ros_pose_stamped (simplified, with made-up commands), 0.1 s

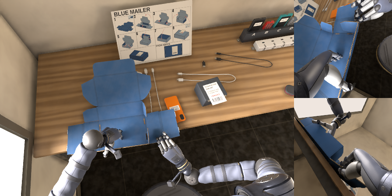R 412 -51 822, 96 10 -25, 18 43 89, 0, tips 16 36 124, 22 50 125, 4 47 124, -12 44 120, -28 88 110. L 458 162 836, -17 24 -96, -54 79 29, 96, tips 15 7 123, 21 -106 124, 4 -106 125, -12 -107 122, -28 -103 103. Base. Camera 189 93 1777, 42 -16 -89, -37 -93 -1
right_pose: {position: {x: 0.4120, y: -0.0514, z: 0.8216}, orientation: {x: 0.396, y: 0.683, z: 0.360, w: 0.498}}
right_gripper: {position: 0.0000}
right_thumb: {thumb_x: 0.0161, thumb_y: 0.0362, thumb_z: 0.1238}
right_index: {index_x: 0.0218, index_y: 0.0496, index_z: 0.1255}
right_middle: {middle_x: 0.0041, middle_y: 0.0473, middle_z: 0.1236}
right_ring: {ring_x: -0.0122, ring_y: 0.0442, ring_z: 0.1201}
right_little: {little_x: -0.0281, little_y: 0.0878, little_z: 0.1097}
left_pose: {position: {x: 0.4577, y: 0.1619, z: 0.8365}, orientation: {x: 0.294, y: -0.945, z: -0.140, w: 0.044}}
left_gripper: {position: 0.0960}
left_thumb: {thumb_x: 0.0153, thumb_y: 0.0071, thumb_z: 0.1230}
left_index: {index_x: 0.0215, index_y: -0.1055, index_z: 0.1243}
left_middle: {middle_x: 0.0044, middle_y: -0.1062, middle_z: 0.1255}
left_ring: {ring_x: -0.0125, ring_y: -0.1065, ring_z: 0.1218}
left_little: {little_x: -0.0276, little_y: -0.1026, little_z: 0.1032}
base: {forward: 0.0000, left: 0.0000, turn_left: 0.000}

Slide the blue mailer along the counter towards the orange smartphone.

right_pose: {position: {x: 0.4088, y: -0.0757, z: 0.8215}, orientation: {x: 0.392, y: 0.685, z: 0.362, w: 0.496}}
right_thumb: {thumb_x: 0.0159, thumb_y: 0.0621, thumb_z: 0.1120}
right_index: {index_x: 0.0185, index_y: 0.0305, index_z: 0.1164}
right_middle: {middle_x: 0.0047, middle_y: 0.0435, middle_z: 0.1211}
right_ring: {ring_x: -0.0121, ring_y: 0.0437, ring_z: 0.1198}
right_little: {little_x: -0.0279, little_y: 0.0889, little_z: 0.1097}
left_pose: {position: {x: 0.4537, y: 0.1370, z: 0.8363}, orientation: {x: 0.294, y: -0.945, z: -0.140, w: 0.044}}
left_thumb: {thumb_x: 0.0152, thumb_y: 0.0075, thumb_z: 0.1231}
left_index: {index_x: 0.0215, index_y: -0.1056, index_z: 0.1244}
left_middle: {middle_x: 0.0044, middle_y: -0.1065, middle_z: 0.1255}
left_ring: {ring_x: -0.0125, ring_y: -0.1067, ring_z: 0.1218}
left_little: {little_x: -0.0278, little_y: -0.1036, little_z: 0.1029}
